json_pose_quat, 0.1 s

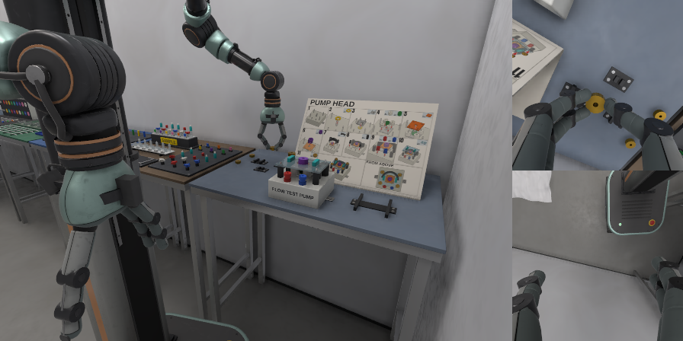R 181 -289 138, 0 0 -100, 0 100 0, 126, tips 0 -75 146, 12 74 147, -12 74 147. L 235 473 98, 0 1 -100, -99 -17 0, 14, tips 0 16 145, 12 -16 146, -12 -16 146. Base. Camera 412 -512 374, -22 91 -35, 97 23 -2
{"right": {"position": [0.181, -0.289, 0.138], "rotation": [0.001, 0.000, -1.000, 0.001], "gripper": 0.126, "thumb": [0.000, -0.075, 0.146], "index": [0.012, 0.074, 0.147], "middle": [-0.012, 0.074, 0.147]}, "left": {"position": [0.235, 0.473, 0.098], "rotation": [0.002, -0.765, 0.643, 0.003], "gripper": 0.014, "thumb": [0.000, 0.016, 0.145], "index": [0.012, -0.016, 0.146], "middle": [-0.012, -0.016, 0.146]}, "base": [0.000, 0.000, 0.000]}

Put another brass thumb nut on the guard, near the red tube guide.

{"right": {"rotation": [0.001, 0.000, -1.000, 0.000]}, "left": {"position": [0.249, 0.426, 0.112], "rotation": [-0.002, -0.743, 0.670, 0.001], "gripper": 0.000, "thumb": [0.000, 0.007, 0.141], "index": [0.012, -0.009, 0.144], "middle": [-0.012, -0.008, 0.144]}}
